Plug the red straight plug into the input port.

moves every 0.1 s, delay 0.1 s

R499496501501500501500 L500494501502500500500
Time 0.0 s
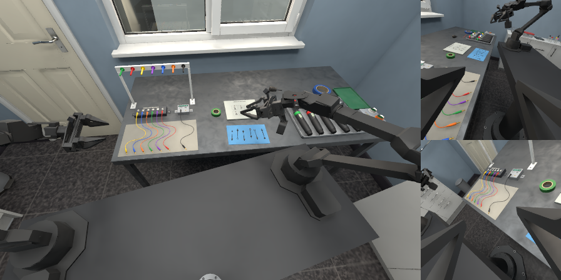C554 R532615372418548531550533580066 L403619345595524518518502402066

L501495502
L502497505501498500500
L505501511499496502500
L509506519497493503500
L514512528494491504500
L519517537493488505500
L523523544491484507500
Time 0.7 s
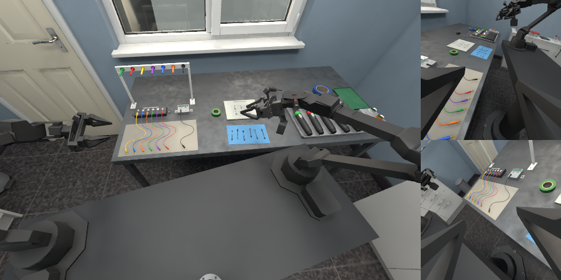C554 R532615372418548531549533580066 L406622350593529523524497403066

L527528548489481508500
L530533551488478509500
L533537552487475509500
L536541551486472509500
L537543547486470509500
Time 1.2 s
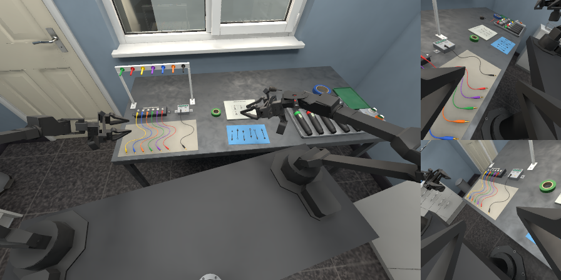C554 R532615372418548531549533580066 L415634366582543538547486413066

L538545541486468510500
L538546534487467510500
L537545525489466510500
L535543516491466510500
L531541506493466510500
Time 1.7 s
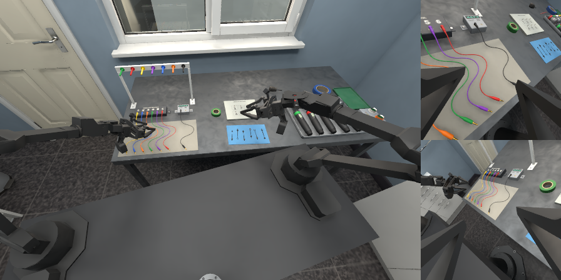C554 R532615371418548531549533580066 L428654380554563556581480445066

L528537498495466510500
L525532490497468510500
L522527484500470510500
L519521480502473510500
L515516478503476509500
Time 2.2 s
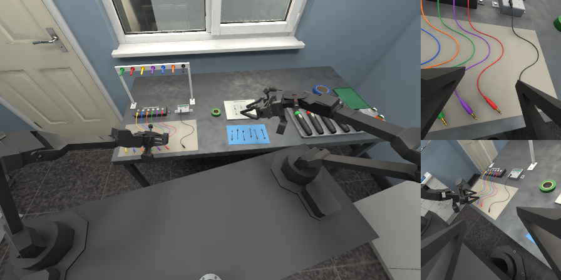C554 R532615371418548531549533580066 L438672378512574566599491492066

L513512477504480508500
L510507479504483507500
L509504482504486506500
L507500487504490504500
L506497493503493502500
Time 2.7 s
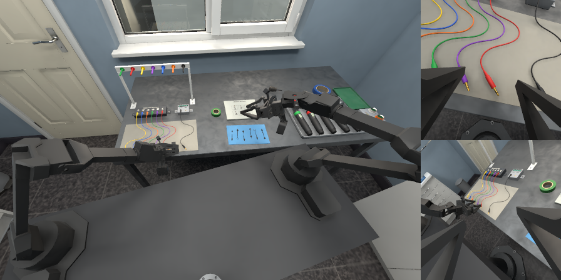C554 R532615372418548531549533580066 L441679369486572568599503517066

L505495498
hold
hold
hold
L504494508502499498487
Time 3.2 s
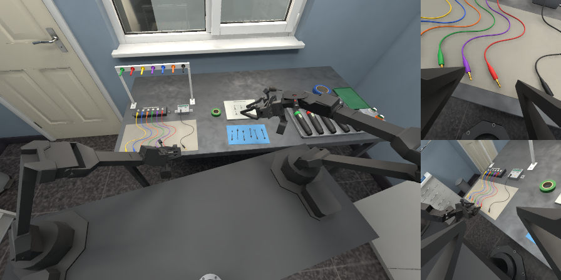C554 R532615372418548531549533580066 L441679367482571568598505521066

L503495514503498496474
L502500518504497495500
L501506520505495494490
L502509517504496494500
L502509513504497495500
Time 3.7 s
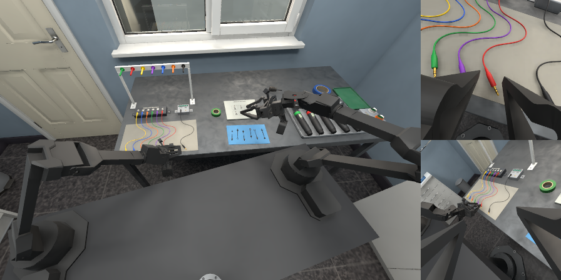C554 R532615372418548531549533580066 L441682370482570570597500525030

L503506510503498496500
L504502508
hold
L504496506
L504495505
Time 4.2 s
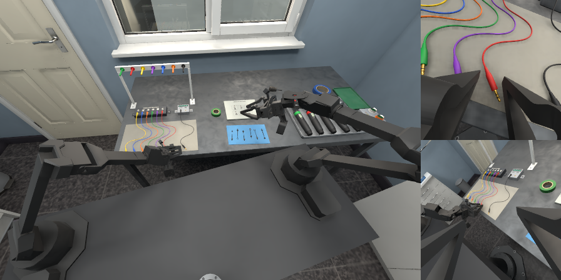C554 R532615372418548531550533580066 L441685372482569570596497527030

hold
L503495505502500498470
hold
hold
hold
hold
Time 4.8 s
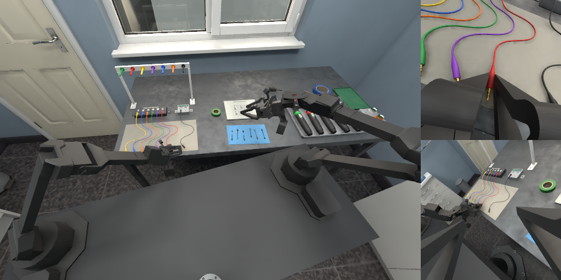C554 R532615371418548531550533580066 L441685372482568571596497528006

hold
R490499503500497499497 L506483506502500497500
R479501506501493498494 L508472508503501496500
R461501510503487497500 L510467508504507496500
R446499512505482497496 L511464509504514495500
R435499511506479498500 L511465509505520495500
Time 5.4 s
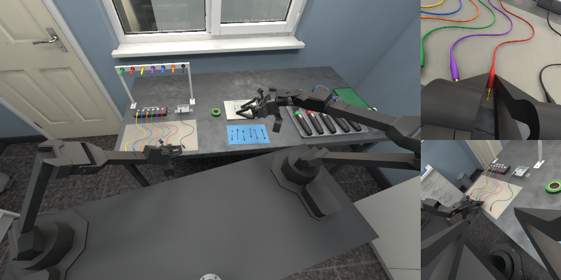C554 R524617373417551522541529586056 L442684373486568572597496522006

R430500510506477499497 L510468509504523496500
R427505509506477499500 L511472508504524496500
R427510508506476499497 L512474507504524497500
R428516505506476499500 L513476507504524497500
R430522504506476498500 L512480506504525497500
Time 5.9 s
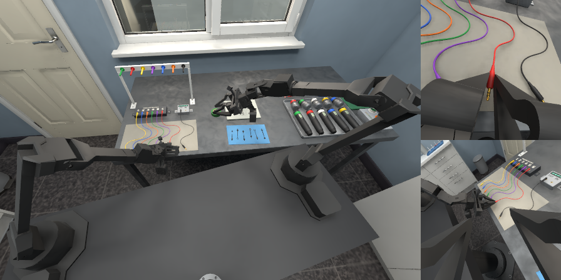C554 R498621377415553500513520597050 L445681374510568573599494491006

R433527502507476497500 L509490504502525498500
R436531501507476497500 L506501501501524500500
R443532500507478496500 L503504500500521501500
R452530498506481497497 L502506499500518502500
R463524498505485497497 L502506500501514501500
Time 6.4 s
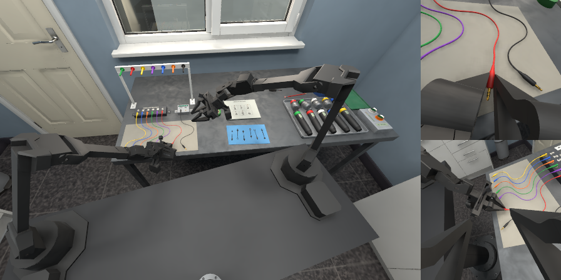C554 R475634377421559480485512598047 L448683374532567567593493463006

R472517498504489498500 L502506502
R482508498
R489501499502496501500
hold
hold
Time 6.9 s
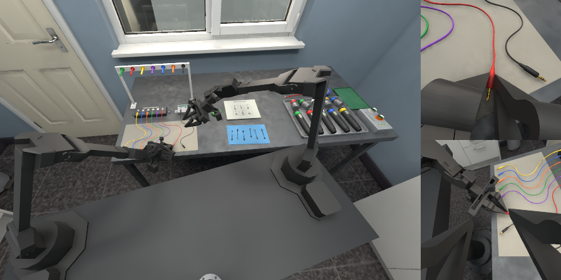C554 R469640376425562475476510596047 L448685374536568564590494456006

L501496504501500499515
hold
hold
hold
L500494505
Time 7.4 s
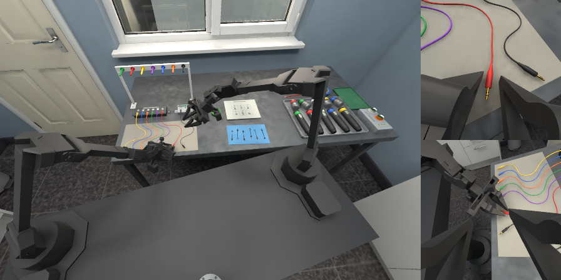C554 R469640377425562475475510596047 L448685374536568564589494456021

R494495500501498501500 L502484506503500498500
R491498500502497501500 L504472507506501498500
R485505498503494500500 L501461505512503499500
R479511497503491499500 L496450504519504500500
R472520496505487498500 L489442503524506500500
